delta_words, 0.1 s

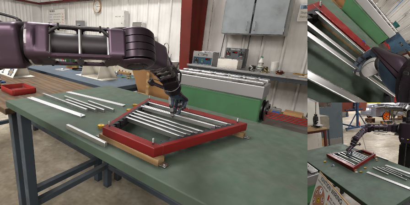R 104 276 838, -2 100 1, 63 0 78, 7, tips 12 29 105, 20 49 106, 5 50 105, -9 36 47, -18 36 42. Base. Camera 335, 2 27 96, 100 -7 0

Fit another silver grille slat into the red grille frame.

R left 1 down 3 near 2 tipaway 0 close 7t503516495i498491497m500494497r500500500l500500500 B500500500
